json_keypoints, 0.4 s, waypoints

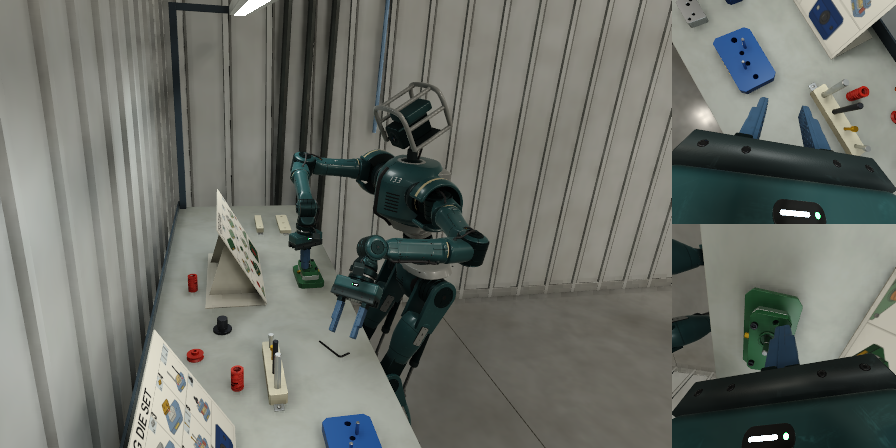R 436 39 72, 0 2 -100, 96 28 1, 0. L 540 613 180, 49 41 -77, 63 -78 -2, 44. Base. Camera 969 1523 817, -37 -86 -35, -92 38 6
{"right": {"points": [435.9, 37.2, 192.3, 426.6, 36.4, 72.2, 445.8, 42.1, 72.3]}, "left": {"points": [481.7, 563.6, 272.3, 560.2, 588.1, 179.2, 519.9, 637.7, 180.3]}, "base": [0.0, 0.0, 0.000]}

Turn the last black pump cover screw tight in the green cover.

{"right": {"points": [436.1, 35.7, 186.2, 427.5, 42.8, 66.3, 444.0, 30.9, 66.1]}, "left": {"points": [482.3, 563.5, 271.9, 560.7, 587.9, 178.7, 520.4, 637.6, 179.8]}, "base": [-0.1, 0.1, 0.000]}
